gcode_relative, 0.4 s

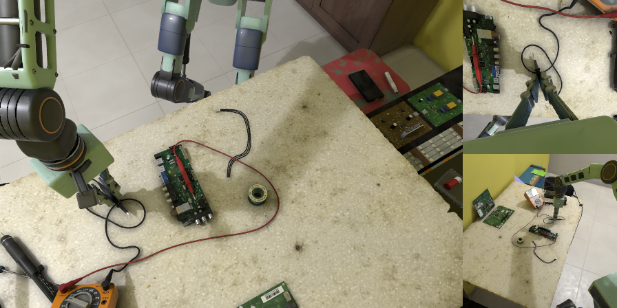R 661 -4 41, 0 0 -100, 89 -45 0, 9. Camera 798 299 619, -45 -14 -88, -28 96 -1

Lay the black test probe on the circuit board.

G91 G1 X-29.6 Y37.2 Z24.1 A-0.3 B-0.1 C-7.3 S0.0
